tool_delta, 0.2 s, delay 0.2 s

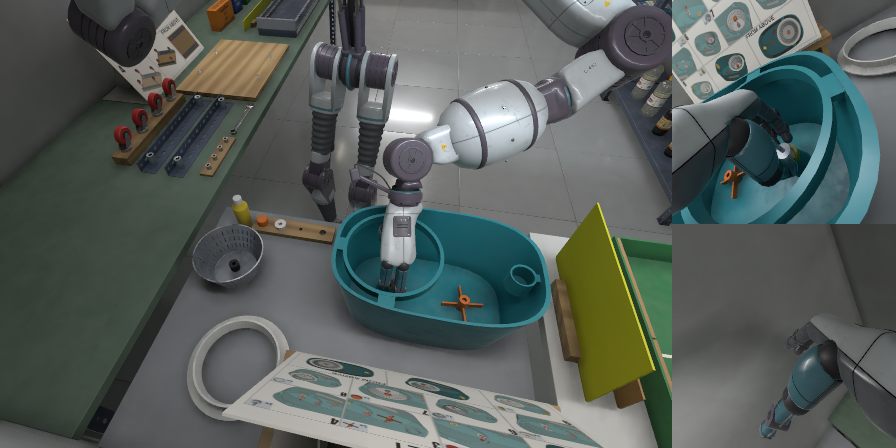R -293 -30 386, 30 43 -85, -92 -11 -37, 119, tips 21 -14 152, 30 130 154, 6 130 155. L 100 667 399, -1 100 -1, 1 2 100, 28, tips 24 -34 153, 35 -83 154, 8 -83 154. Camera 749, -2 78 63, 100 2 0

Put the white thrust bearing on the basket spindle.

R500500500t500500500 L500500494500500500506t497504500i500497500m501498500
